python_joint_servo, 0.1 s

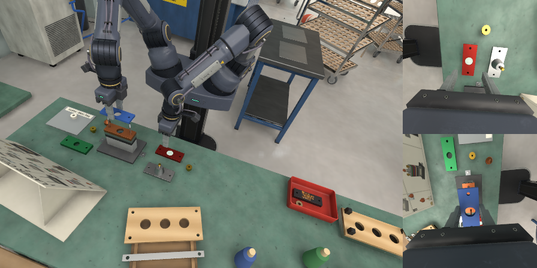R joints -8 38 7 84 -26 66 -64, 523 -140 998, 0 0 -100, -100 0 0, 43. L joints -14 47 9 94 -33 52 -47, 480 53 905, 0 0 -100, 100 -1 0, 58. Torso joints 534. Base. Camera 1032 253 1576, -68 -10 -73, -31 94 16
right.servo_j([-0.141, 0.657, 0.126, 1.460, -0.457, 1.160, -1.117])
right.gripper.move(0.043)
left.servo_j([-0.243, 0.822, 0.158, 1.636, -0.572, 0.903, -0.813])
left.gripper.move(0.058)
torso.move(0.534)
base.move(0.000, 0.000, 0.000)

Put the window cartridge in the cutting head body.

right.servo_j([-0.136, 0.670, 0.123, 1.471, -0.461, 1.133, -1.113])
right.gripper.move(0.033)
left.servo_j([-0.211, 0.853, 0.129, 1.683, -0.606, 0.816, -0.812])
